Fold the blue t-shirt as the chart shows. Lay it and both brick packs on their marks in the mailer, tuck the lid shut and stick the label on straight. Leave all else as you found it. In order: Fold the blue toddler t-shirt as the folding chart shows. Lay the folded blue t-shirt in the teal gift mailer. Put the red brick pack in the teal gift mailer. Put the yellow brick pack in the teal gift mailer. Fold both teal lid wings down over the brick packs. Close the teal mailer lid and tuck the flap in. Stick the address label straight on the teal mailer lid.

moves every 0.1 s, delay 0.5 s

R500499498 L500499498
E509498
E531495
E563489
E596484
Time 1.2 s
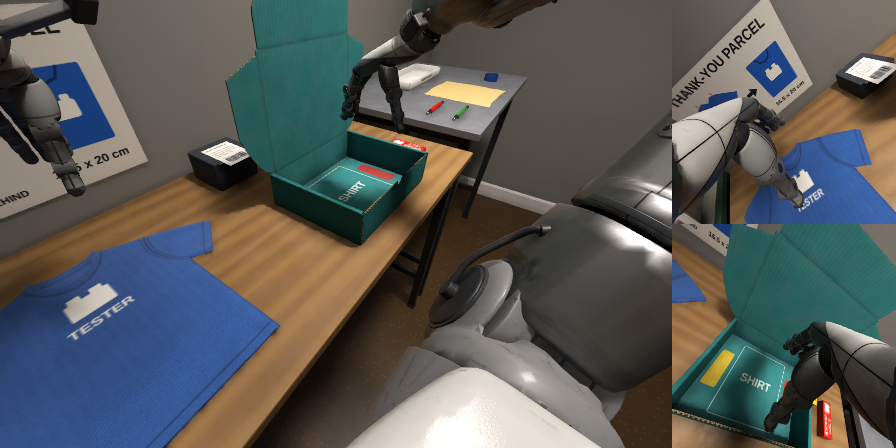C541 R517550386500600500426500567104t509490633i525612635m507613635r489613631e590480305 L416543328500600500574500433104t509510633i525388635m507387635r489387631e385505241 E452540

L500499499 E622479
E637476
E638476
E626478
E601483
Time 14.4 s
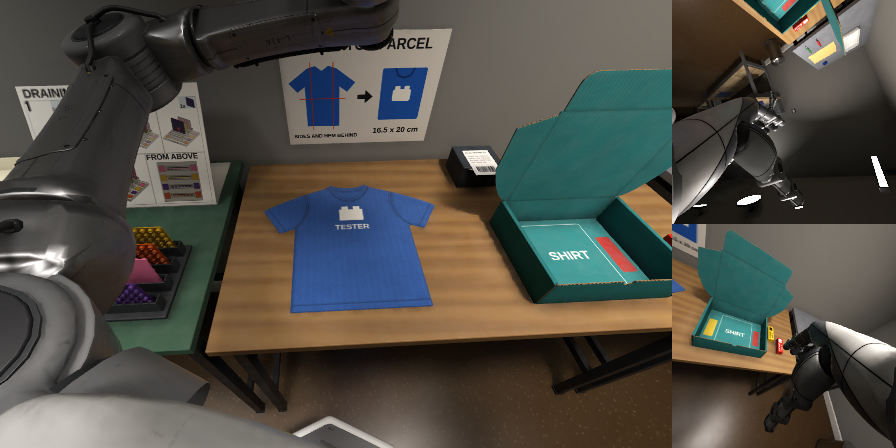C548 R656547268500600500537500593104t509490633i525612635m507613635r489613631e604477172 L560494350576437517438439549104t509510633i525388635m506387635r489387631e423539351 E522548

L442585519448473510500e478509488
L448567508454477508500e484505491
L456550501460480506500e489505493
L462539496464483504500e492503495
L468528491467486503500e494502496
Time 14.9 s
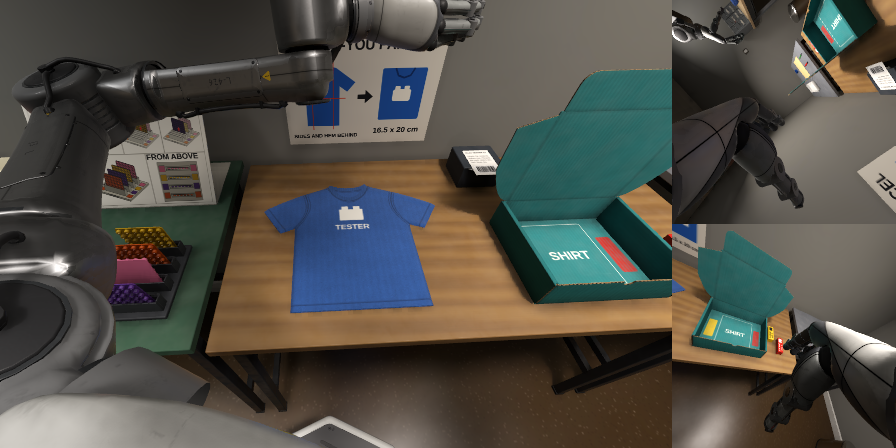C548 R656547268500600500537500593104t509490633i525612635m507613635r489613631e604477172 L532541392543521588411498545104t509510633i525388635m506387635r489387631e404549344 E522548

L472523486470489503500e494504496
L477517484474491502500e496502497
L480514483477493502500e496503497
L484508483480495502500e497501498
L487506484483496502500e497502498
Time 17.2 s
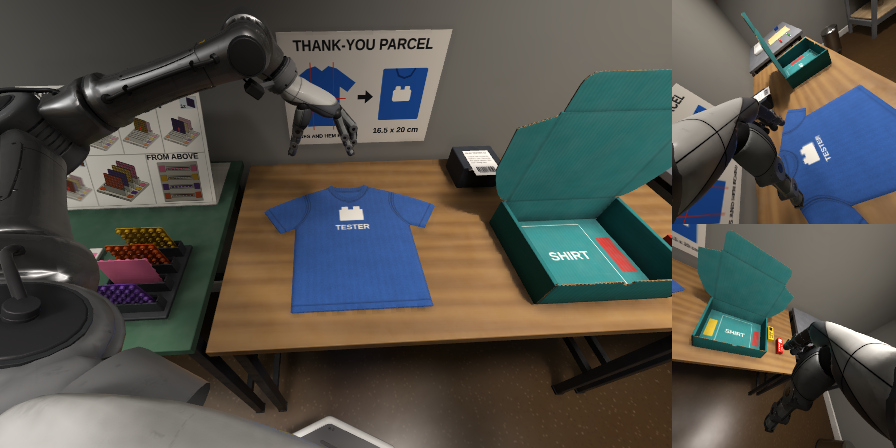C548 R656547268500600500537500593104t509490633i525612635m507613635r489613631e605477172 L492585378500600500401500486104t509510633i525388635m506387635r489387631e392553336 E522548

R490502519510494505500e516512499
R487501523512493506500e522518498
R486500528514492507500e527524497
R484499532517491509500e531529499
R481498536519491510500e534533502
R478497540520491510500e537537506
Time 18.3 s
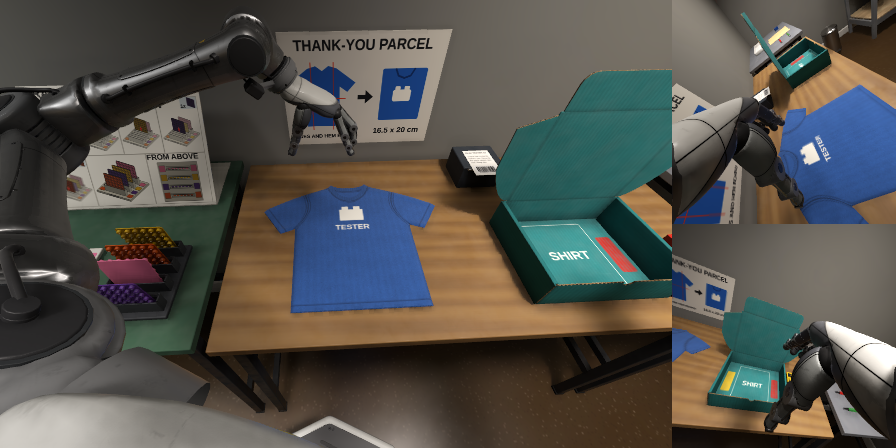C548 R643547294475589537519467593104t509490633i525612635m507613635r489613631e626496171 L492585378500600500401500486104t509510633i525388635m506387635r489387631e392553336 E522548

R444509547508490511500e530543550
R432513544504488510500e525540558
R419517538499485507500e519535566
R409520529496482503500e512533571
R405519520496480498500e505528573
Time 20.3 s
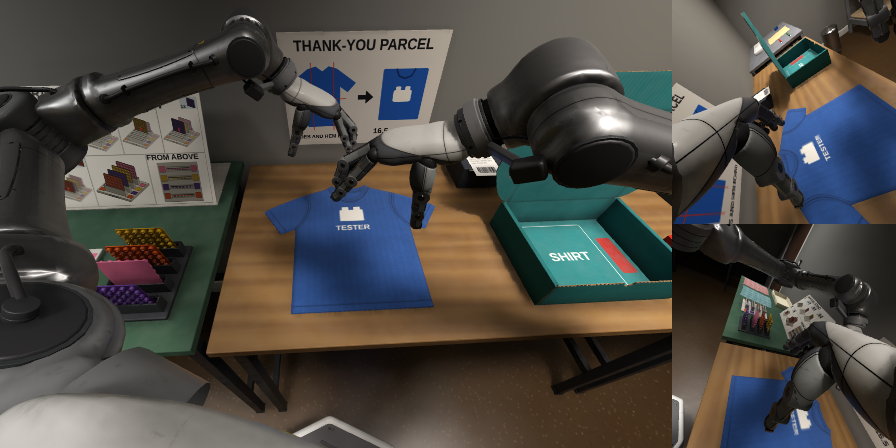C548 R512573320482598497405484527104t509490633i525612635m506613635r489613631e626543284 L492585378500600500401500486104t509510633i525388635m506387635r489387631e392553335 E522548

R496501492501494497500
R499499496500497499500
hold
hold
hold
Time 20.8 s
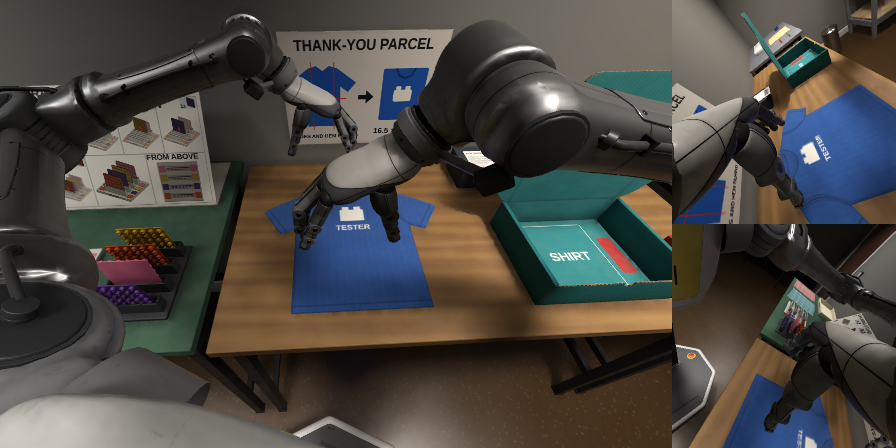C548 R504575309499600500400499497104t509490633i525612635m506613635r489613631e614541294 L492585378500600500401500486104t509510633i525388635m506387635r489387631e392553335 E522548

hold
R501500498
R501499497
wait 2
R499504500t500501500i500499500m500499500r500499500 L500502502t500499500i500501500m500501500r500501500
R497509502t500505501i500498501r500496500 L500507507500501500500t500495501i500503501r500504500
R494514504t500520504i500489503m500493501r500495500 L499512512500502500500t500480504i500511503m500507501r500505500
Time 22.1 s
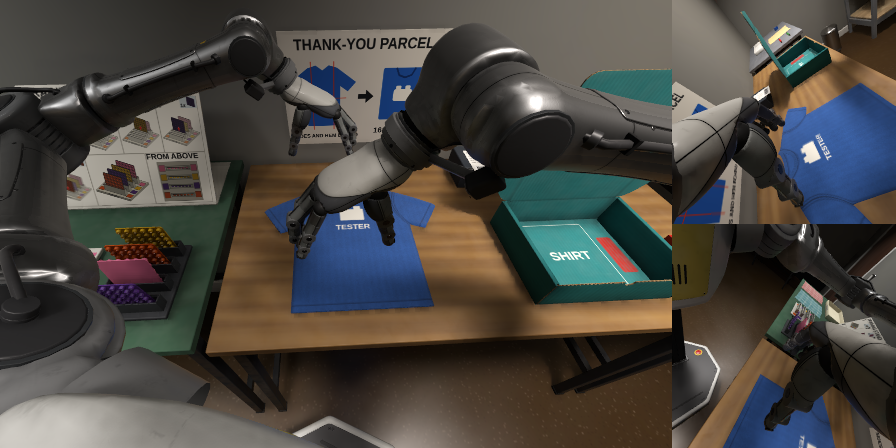C548 R503578309500600500400500494102t509493634i525611635m506612635r489611631e611543296 L492587380500600500401500487102t509507634i525390635m506388635r489389631e393555336 E522548

R493529506t501504500i500493500m500496500r500495500 L499523515501501500500t501494500i500506500m500506500r500505500
R495528505t501505500i500495500m500494500r500494500 L499523513501501500500i500506500m500507500r500506500
R497529504i500494500r500495500 L500524510t501495500i500505500r500505500
R498530503t501505500m500495500r500495500 L500523508t501494500i500506500m500505500r500505500
R499529503i500497500m500495500r500495500 L500523507i500506500m500505500r500505500
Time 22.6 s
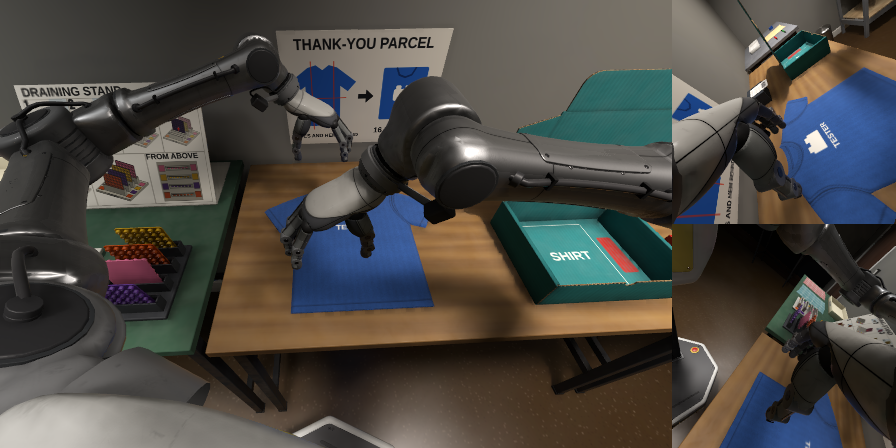C548 R498592313500600499400500494089t510499634i525604636m506604636r489604631e607554298 L491599391500600499400500493088t510500634i525396635m506396635r489396631e398562339 E522548

R500529503t501505500i500496500m500494500r500495500 L500524507t501495500i500506500m500505500r500505500
R500530503t501504500i500493500m500495500r500495500 L500524506t501495500i500506500m500505500r500505500
R500531503t501504500i500491500m500495500r500495500 L500523505t501495500i500505500m500505500r500505500
R500528501t501504500i500496500m500495500r500495500 L500521502t501496500i500504500m500505500r500505500
R500524501t501504500i500496500m500495500r500495500 L500518501t501496500i500503500m500505500r500505500
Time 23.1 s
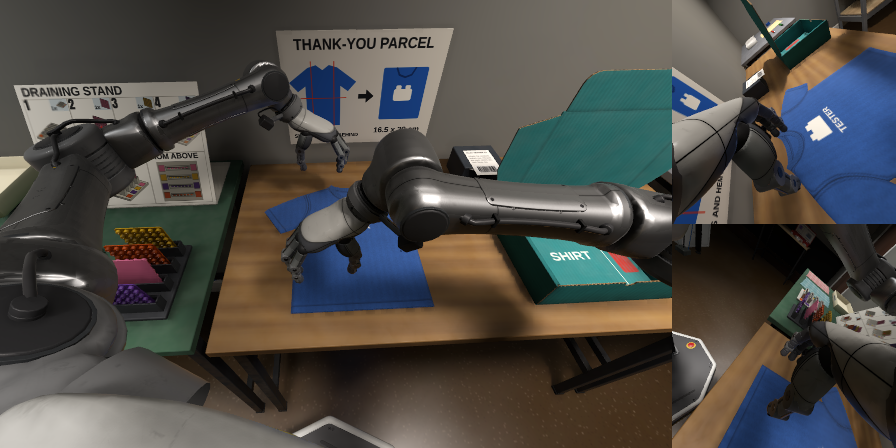C548 R495609317500600499400500494074t511506634i525596636m506596636r489596631e604565298 L490613398501600500400501494070t512492634i525406635m506405635r489404631e402569339 E522548

R500517500t501504500m500496500 L500513500t500494500i500504500m500501500
R500511499t501504500 L501509499t501481498i499511499m500505500
R500506499t501511499i500494499m500496499 Lt500499500i500501500m500501500
Rt500501500i500499500m500499500 Lt499505500i500497500
Rt500499500 L500499498t498510501
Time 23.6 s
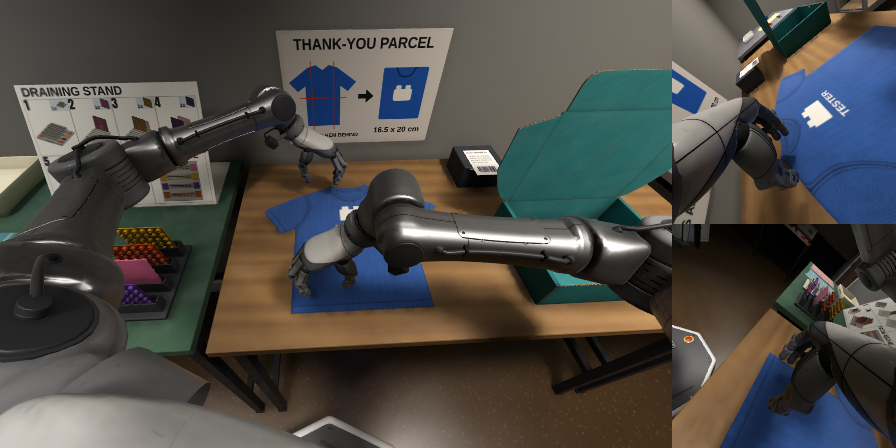C548 R495625319500600499400500494059t512512634i525587636m506588636r489588631e603575295 L490626401500600500400500494055t513485634i525414635m506412635r489412631e405575339 E522548

Rm500501500
L500499499
hold
R501501498 L501501499
R501505498 L500504498
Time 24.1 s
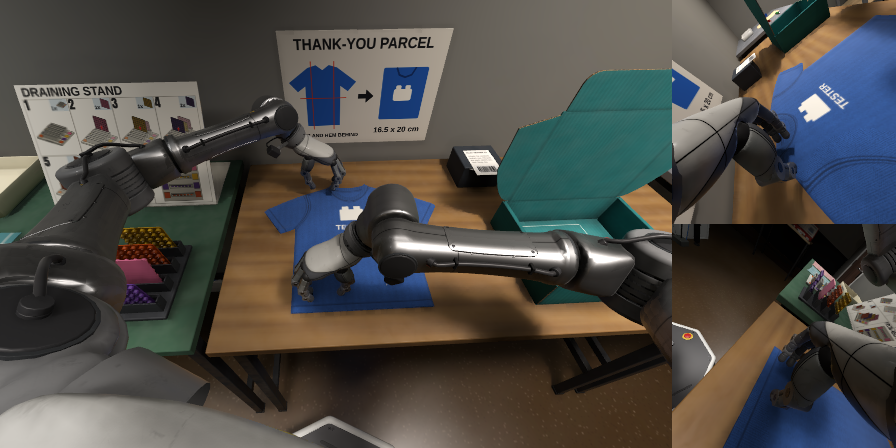C548 R495630319500600500400500494047t514520634i525583636m506584635r489585631e603577295 L490630402500600500400500494048t514480634i524417635m506415635r489415631e405577339 E522548

R500507498 L500507498
R499508498 L500507498
R500508498 L500507498
R501508498 L500507498
R500506498 L501506499
L501502499
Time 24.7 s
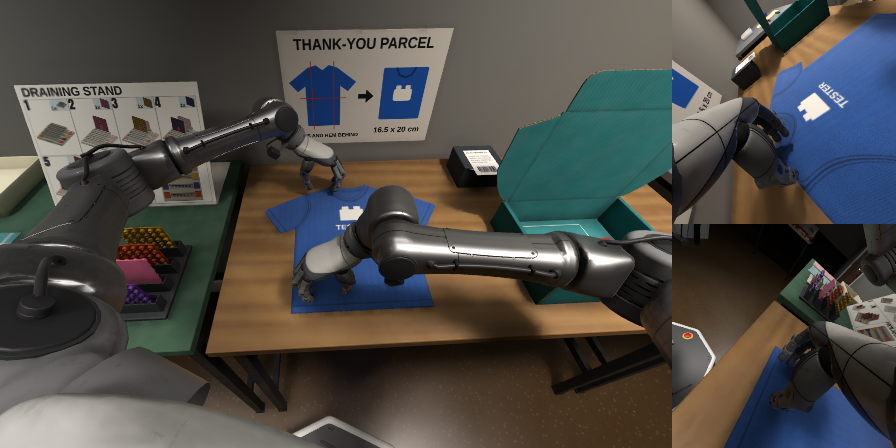C548 R495632319500600500400500494051t513517634i525584636m506584635r489585631e602579294 L490631402500600500400500494051t513483634i524416635m506415635r489415631e405578339 E522548

hold
hold
R501499499
hold
L501498498
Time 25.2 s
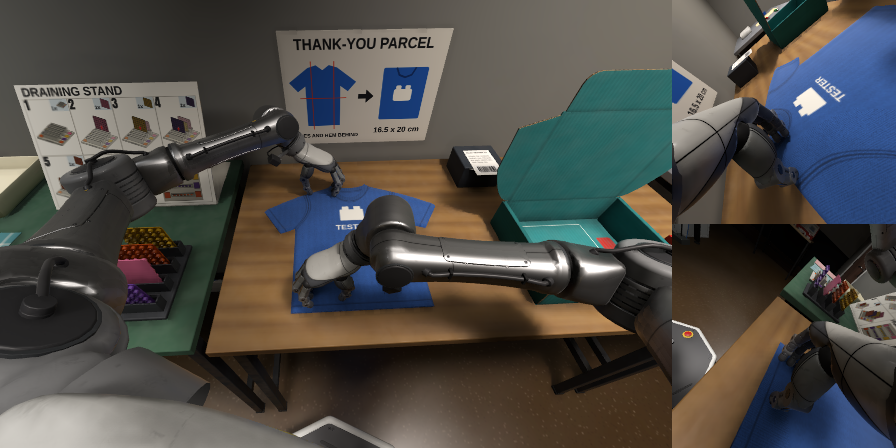C548 R495636318500600500400500494051t513517634i525584636m506584635r489585631e602581294 L490636401501600500400501494051t513483634i524416635m506415635r489415631e406579338 E522548

hold
hold
hold
R500502499 L501501499
R500504499 L501504499
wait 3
Rt500504500i500498499r500497500 Lt500498500r500503500
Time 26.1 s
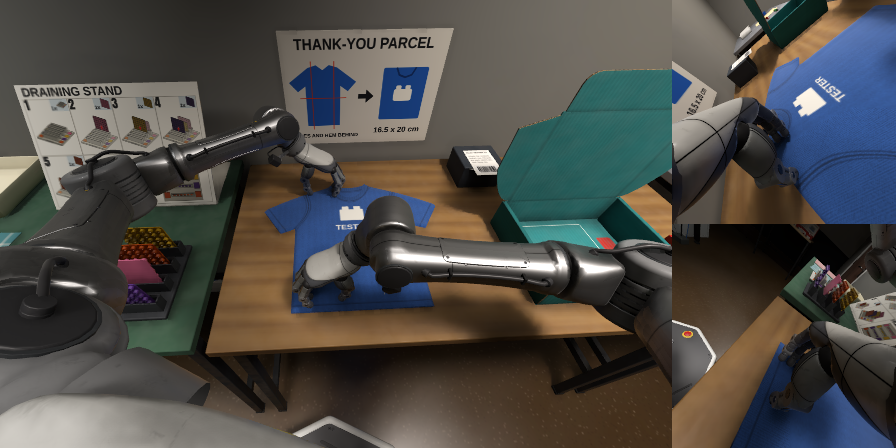C548 R495636319500600500400500494051t513517634i525584636m506584635r489585631e602581294 L490635401500600500400500494051t513483634i524416635m506415635r489415631e406580338 E522548

Rt501512499i500493499m500497500r500493500 Lt501490499i500504500m500502500r500506500
Rt501520497i499489498m500495499 Lt501481497i500509499m500504499
Rt501520496i499489498m500494499r500495500 Lt502476495i499513498m500506499
Rt501516496i499490498m500493499r500495500 Lt502474493i499516497m500509499r500503500
Rt499504499i500495500m500495500r500494500 L500500498500501501500t500488497i500510499r500505500
Rt498499501i500498501r500496500 Lt498498500i500504500m500504500r500504500
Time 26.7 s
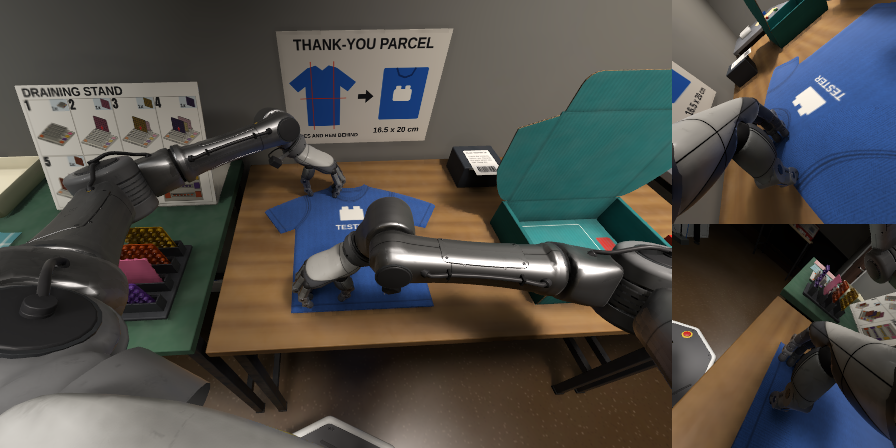C548 R495636319500600500400500494047t514520634i525582635m506583635r489582631e602582294 L490636402501600500400501494049t513481634i524416635m506416635r489417631e406580338 E522548

Rt497491503i501504502m500501502r500501500 L500499499500500500500t497511504i501496501m500499501r499500500
Rt497486503i501508501m500504501r500505500 Lt496520505i501491502m500496502r500497500
Rt498486502i501509501m500504501r500506500 Lt496520504i501490502m500495502r500496500
Rt498488501i501509501m500505501 Li500491502m500495502
Rt498491501i501507501 Li500493501m500496501
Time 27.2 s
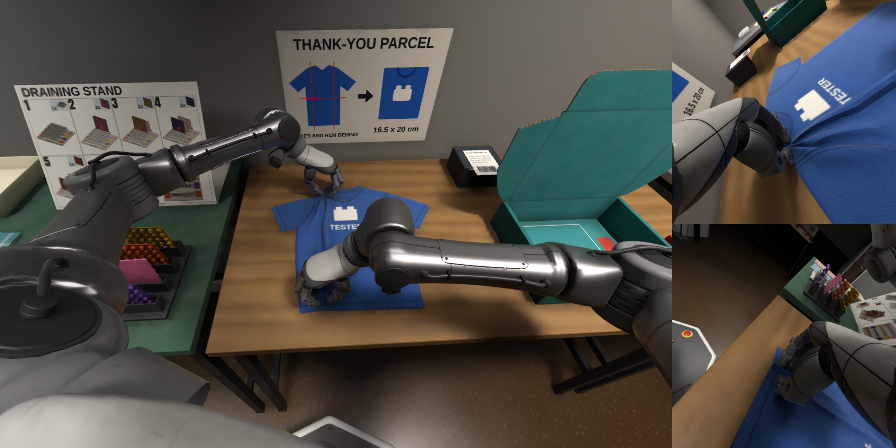C548 R495637319500600500400500494017t517538631i524569634m506575634r489573631e602582294 L490637401500600500400500494009t518455629i524432633m506426633r489424631e406580338 E522548

Rm500503501 Lt499503501i500494501m500496501
Rt499496501i500504501 Lt500501500
Rt500501500i500502500r500498500 Lt500496500i500501500m500501500r500504500
Rt501515497i499494499m500497499r500495500 Lt501489498i500506499m500503499r500506500
Rt503529492i499486497m500493498 Lt501483497i500510498m500505499
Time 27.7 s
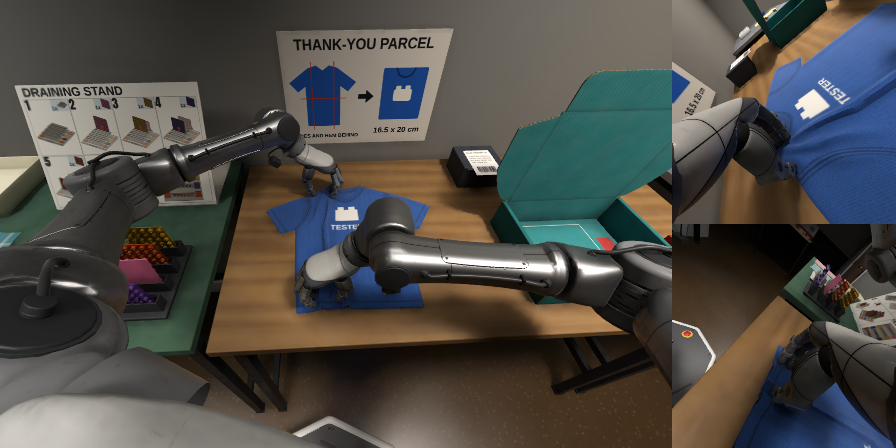C548 R495636319500600500400500494040t514522634i525578635m506578635r489580631e602582294 L490636402501600500400501494039t514477634i524422635m506422635r489421631e406580338 E522548

Rt504540486i498478495m500489497 Lt501482496i499511498m500506499r500503500
Rt503531487i498481494m500489497r500497500 Lt501482494i499512497m500507498r500503500
Rt500514495i499489497m500492499r500495500 Lt500491498i500507499m500505500r500504500
Rt498504500i500493499m500496501r500494500 Lt499498500i500503500r500504500
Rt498497503i500496500m500499502r500494500 Lt498505502i500499501r500504500
Rt497495503i500497500m500500501r500497500 Lt498505502i500499501m500501501r500504500
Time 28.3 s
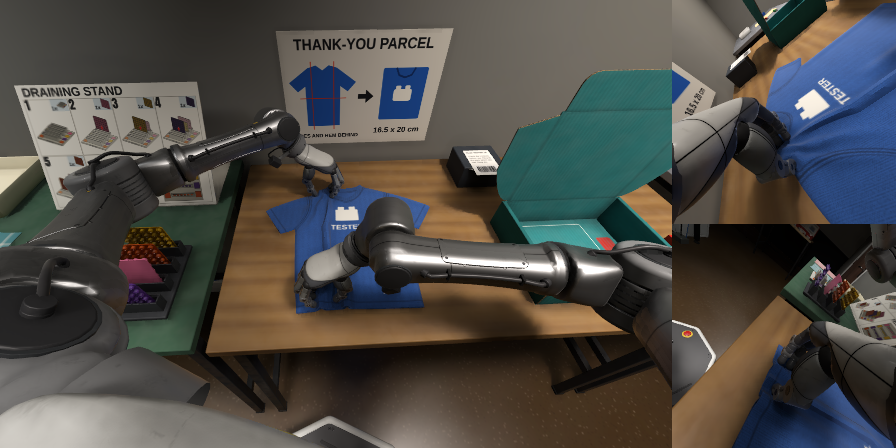C548 R495637319500600500400500494016t517540630i524570633m506575633r489575631e602582294 L490636401501600500400501494023t516465632i524427634m506424634r489426631e406580338 E522548

Rt497490504i500501501m500502501r500501500 Lt498506502i500499501
Rt497484504i501506501m500504501r500504500 Lt498505502i501498501r500502500
Rt497484504i501507502m500505502r500504500 Lr500502500
Ri501508502m500505502r500503500 Lt499503501
Rt499492502i501506502m500504502
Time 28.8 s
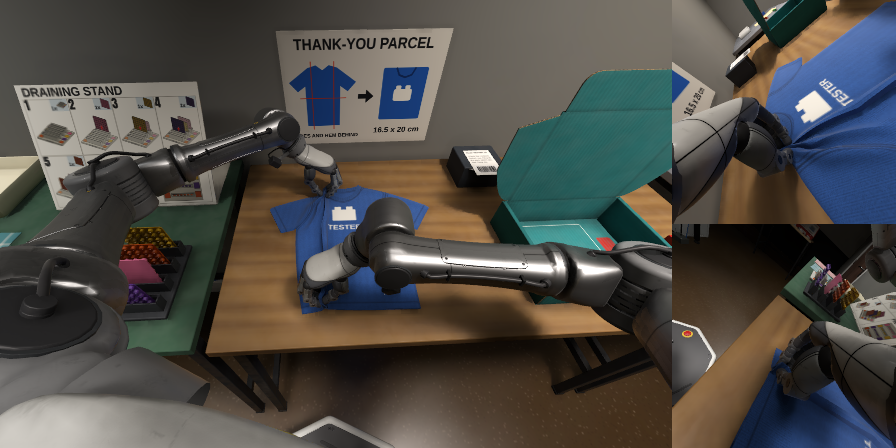C548 R495637319500600500400500494001t519549629i524565633m506567634r489568631e602582294 L490636401500600500400500494009t518457631i524434634m506430634r489432631e406580338 E522548

Rt500500501i500502501m500501501r500498500 Lt499502501i500498501
Rt500499500i500500501m500499500r500498500 Lt499503501r500498500
Rt500502500i500497500m500497500r500497500 Li500497501m500499501r500497500
Rt501513497i499493498m500496499r500495500 Lt500494499i500502500m500501500r500501500
Rt502524492i499488496m500494498r500495500 Lt501487496i499506498m500503499
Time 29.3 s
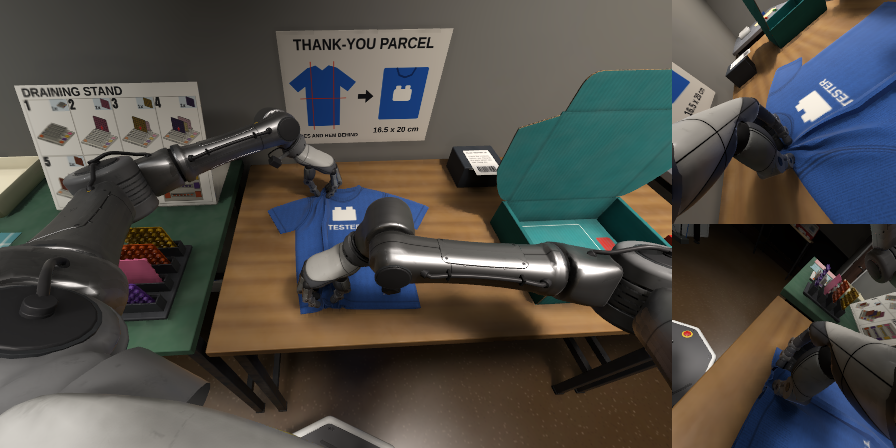C548 R495636319500600500400500494022t516532634i525570635m506570635r489572631e602582294 L490636401500600500400500494015t516463633i525433634m506431635r489435631e406580338 E522548

Rt503527490i499486495m500493497r500496500 Lt501486496i499507498m500504499
Rt502522490i499488496m500493498r500497500 Lt501483493i499510496m500506498
Rt501518492 Lt501486494i499509497r500501500
Rt502525487i498484494m500493497r500498500 Lt502477488i499515494m500507497
Rt502525487m500492497r500498500 Lt503473485i498517493m500509497r500501500
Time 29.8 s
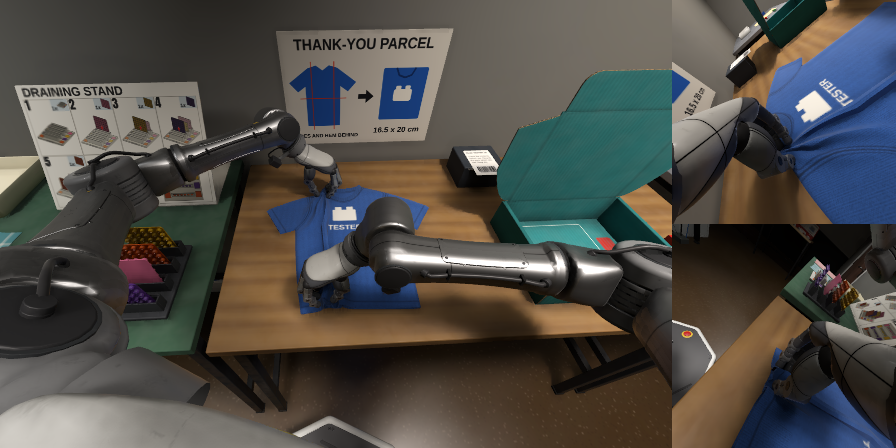C548 R495636319500600500400500494006t517543632i524563634m506566634r489566631e602582294 L490636401500600500400500494010t517460633i524434635m506432634r489435631e406580338 E522548

Rt503528485i497482492m499491496r500497500 Lt503472485i498518493r500501500
Rt503528485i497481492m499490496 Lt503472485m499509497r500501500
Rt503529484i497480492r500498500 Lt503471484i497519492m499510496r500502500
Rt503529484m500490496 Lt503471484i497520492m499511496r500502500
Rt503529484m500490496r500498500 Lt503471484r500502500
R501501498t503529484i494479491 Lt503471483i497521491
Rt503529483m500490496r500498500 Lt503470483i495521491m500512495r500502500
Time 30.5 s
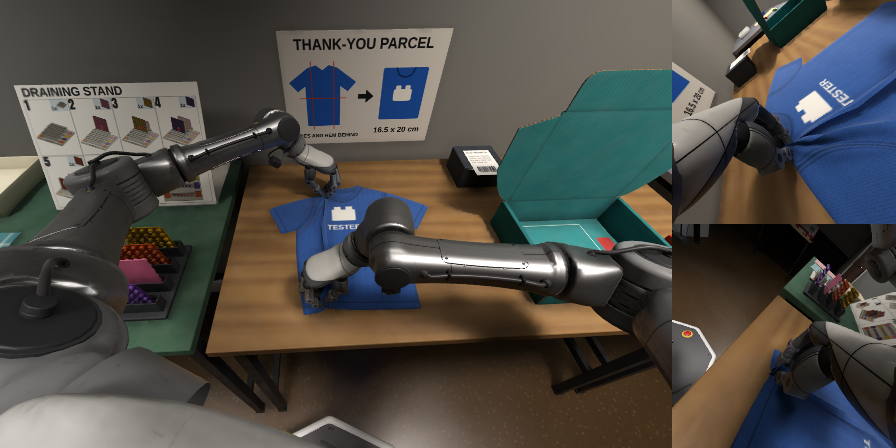C548 R495636319500600500400500494000t518548631i525563634m506563634r489561631e602582294 L490636401500600500400500494000t518452631i525437634m507435634r489437631e406580338 E522548

Rt503530483i496478490 Lt503470483
Rt503530483 Lt503470483
Rt503530483i503476490 Lt503470483i498522490
Rt503530483 Lt503470483
R501500499t503530483 L501499499t503470483
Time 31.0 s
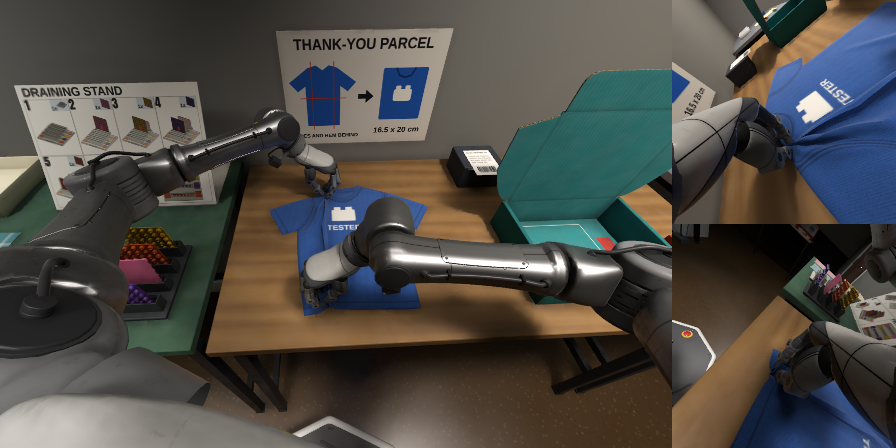C548 R495636319500600500400500494000t519549631i522563635m506560633r489559632e602582294 L490636401500600500400500494000t518452631i525437635m506436635r489440631e406580338 E522548

R501498499t503530483 L501496499t503470483m499511495
R501494499t503530483 L501493500t503470483
R501490498t503530483r500499500 L501489500t503470483
R502486498t503530483i502475489m500491496 L502485499t503470483
R502484498t503530483 L503483499t503470483
R503484498t503530483 L504484499t503470483
R504485499t503530482m500490495r500499500 L504485499t503470483
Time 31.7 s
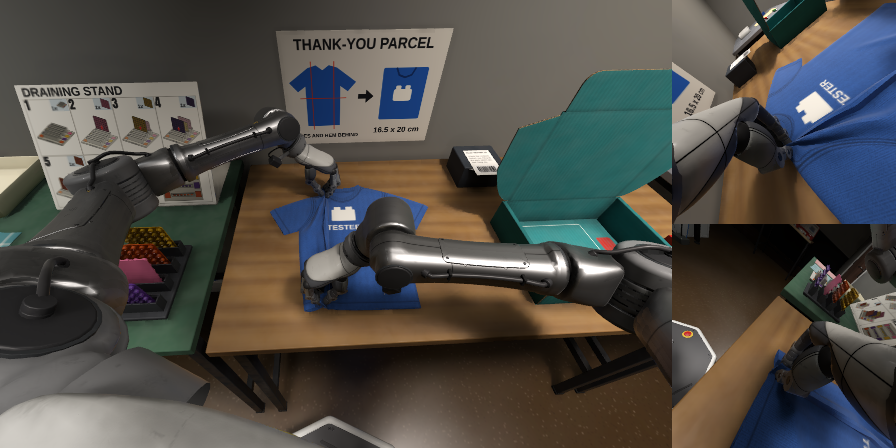C548 R495636319500600500400500494000t519549631i519564635m506559634r489558632e602581294 L490636401500600500400500494000t518452631i523437635m507437634r489441631e406579338 E522548

R505485499t503530483i494478490m500489495 L505484500t503470483
R507485498t503530483 L507484500t503470483e506491506
R509486498t503530482 L509484500t503470483
R510486499t503530483i497476489 L510485500t503470483
R510487499t503530483r500499500 L510487500t503470483
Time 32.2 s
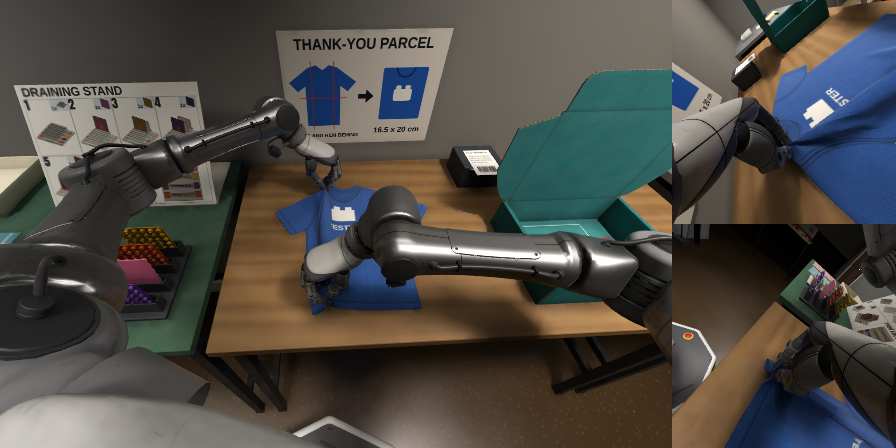C548 R496628318500600500400500494000t519550631i527561635m506560634r489557632e604576295 L492628402500600500400500494000t518452631i523437635m507437634r489441631e406576339 E522548

R510489498t503530483 L509489499t503470483
R508491498t503530483 L508490499t503470483
R506493499t503530482i497475488 L507492499t503470483
R504496499t503530482i497474488 L505495499t503470483
R502498499t503530482 Lt503470483
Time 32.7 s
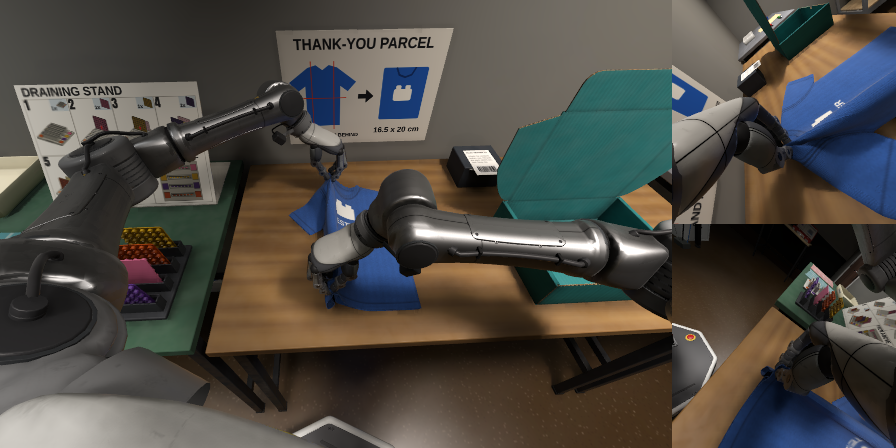C548 R500621318500600500400500494000t519551631i523563636m506560634r489556632e608571294 L496620402500600500400500494000t518452631i523437635m507437634r489441631e409572342 E522548

Rt503530482i494476489m500488495 Lt503470483
Rt503530482 L500499499t503470483
Rt504530482 Lt503470483
Rt504531482m499488494r500499500 Lt503470483
Rt504531482 Lt503470483
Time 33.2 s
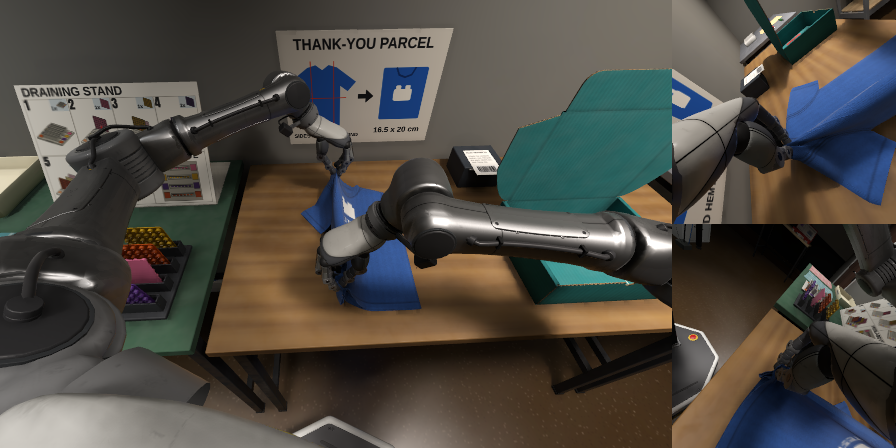C548 R503617318500600500400500494000t519551631i527561636m506560635r489556632e611569293 L499617402500600500400500494000t518452631i523436635m507437635r489441631e410571343 E522548

R501498498t504531482 L501498499t503470483
R503497498t504531482 L503496499t503470483
R505495499t504531482i493476489m500488494e505495498 L505494499t503470483
R508492499t504531481e507493497 L508492499t503470483
R511490499t504531481r500499500e509491496 L510490499t503470483
R512488499t504531481m500487494 L512488500t503470483
R513487500t504531481 L513486500t503470483
R513487499t504531481 L513486500t503470483
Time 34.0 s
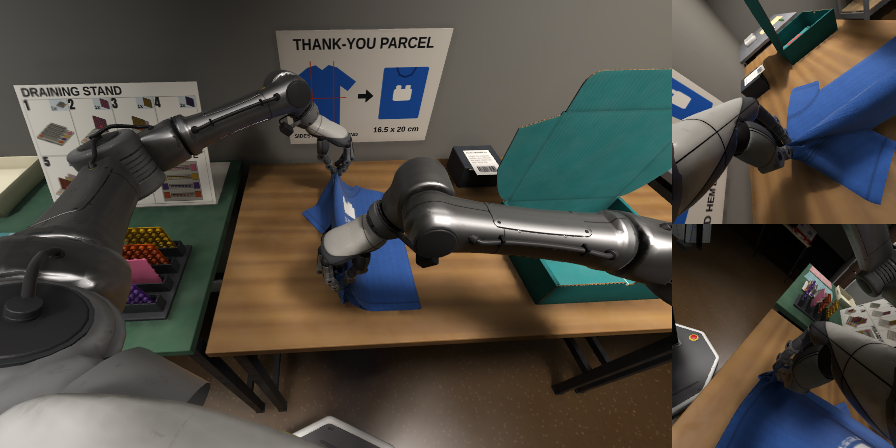C548 R504617318500600500400500494000t519551632i527561636m506560635r489555632e612567292 L500616402500600500400500494000t518452631i523436635m507437635r489441631e411571344 E522548

R513487499t504532481 L513487499t503470483
R513487499t504532481 L513486499t503470483
R513487499t504532481 L513486499t503470483
R513487499t504532481i493476488 L514486500t503470483
R513487499t504532481 L514487500t503470483
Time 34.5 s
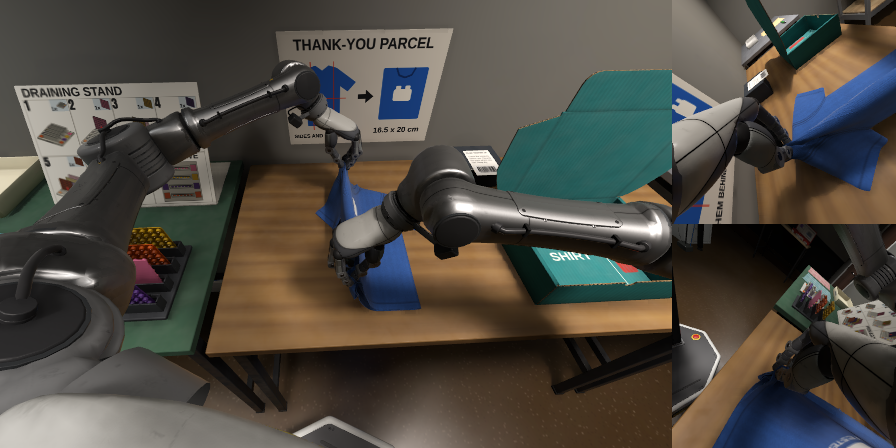C548 R510611319500600500400500494000t519551632i527561636m506560635r489554632e617562290 L506611403500600500400500494000t518452631i523436635m507437635r489441631e416569346 E522548

R514487499t504532481r500499499 L513487500t503470483
R513488499t504532481 L513486499t503470483
R513487499t504532481 L513486499t503470483
R513487499t504532481 L513486500t503470483i498523490
R514487500t504531481i493475488 L513487500t503470483
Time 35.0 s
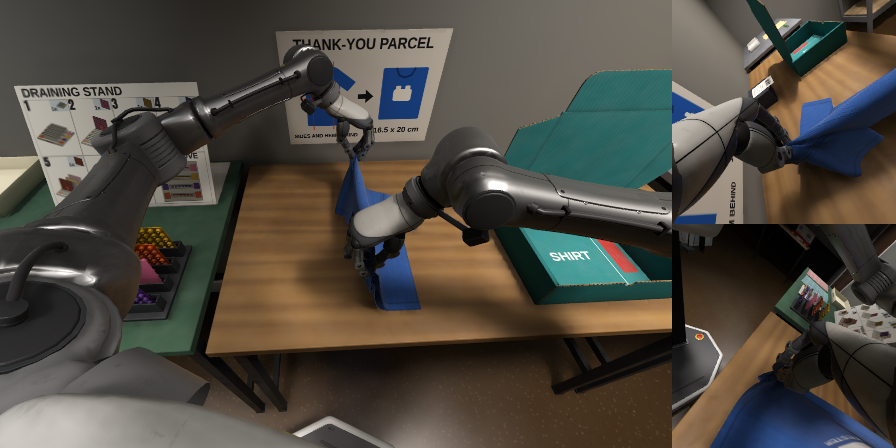C548 R517604319500600500400500494000t519551632i527561636m506560635r489554632e622557286 L513604403500600500400500494000t518452631i523436635m507437635r489441631e422566349 E522548

R513488499t504531481 L513487500t503470483m499511495
R511488499t504531481 L511489499t503470483
R509490499t504531481 L509490499t504470483
R507493499t504531481 L507492499t504470483
R504495499t504531481 L504495499t504470483
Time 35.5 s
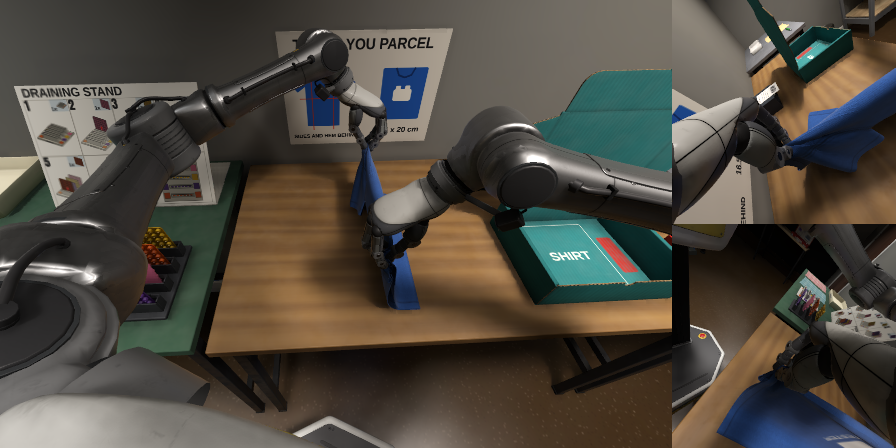C548 R524597319500600500400500494000t519552632i527561636m506560635r489554631e627553282 L520597404500600500400500494000t518452631i519436635m506437634r489441631e428562351 E522548

Rt504531481 L502497499t504470483
Rt504531481 Lt503470483
Rt504531481 Lt503470483
Rt504531481 Lt504470483
Rt504531481 Lt504470483
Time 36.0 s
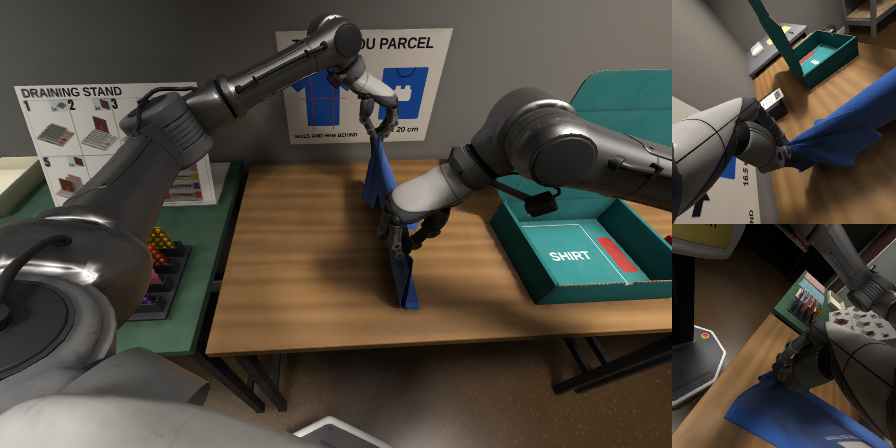C548 R529593320500600500400500494000t519552632i528561636m506560635r489554631e629550280 L525592404500600500400500494000t518452631i518436635m506438634r489441631e432560352 E522548

Rt504531481 Lt504470483
Rt504531481 Lt504470483
Rt504531481 L499499499t504470483
R499501498t504531481 L498501499t504470483
R497504498t504531481 L497503499t504470483
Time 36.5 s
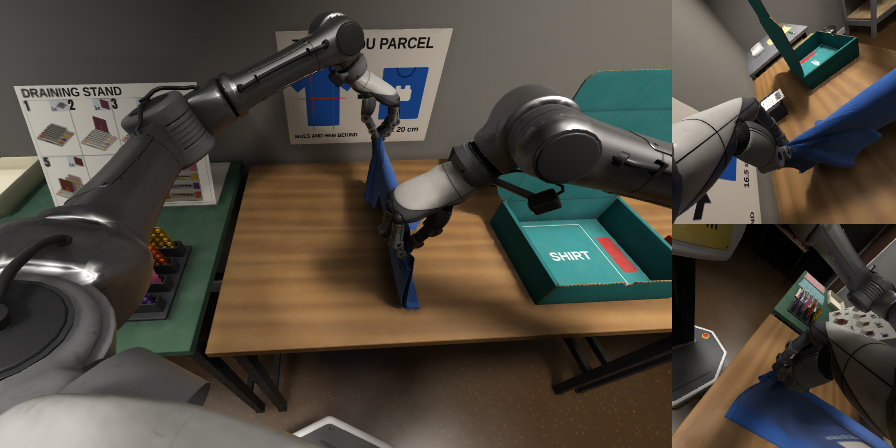C548 R530592320500600500400500494000t519552632i528561636m506560635r489554631e629550280 L525592404500600500400500494000t518452631i518436635m506438634r489441631e432560352 E522548

R494507498t504531481 L495506499t504470483
R493509498t504531481 L493509498t504470483
R491510498t504531481 L491511498t504470483
R490511498t504531481 L490510498t504470483
R489511498t504531481 L489510498t504470483
R489510498t504531481 L488510498t504470483
R488509498t504531481 L488509499t504470483
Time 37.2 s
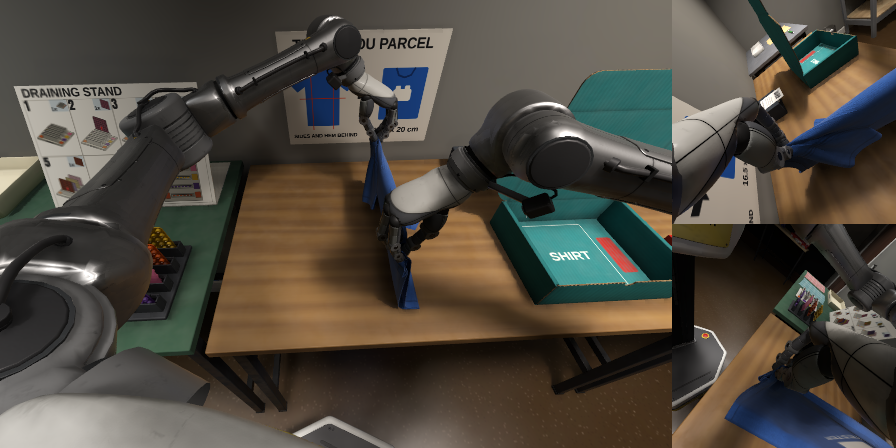C548 R528595319500600500400500494000t519552632i528561636m506560635r489554631e628552281 L523595404500600500400500494000t518452631i518436635m506438634r489441631e430562352 E522548

R487509497500500499500t504531481 L487508498500500499500t504470483
R487508497501500498500t504531481e490502509 L486507498500500498500t504470483
R486508498501500498500t504531481e488502510 L485508498500500498500t504470483
R485508498500500498500t504531481e488504510 L486508498500500498500t504470483
R486508497500500497500t504531481e486503511 L486507498500500497500t504470483
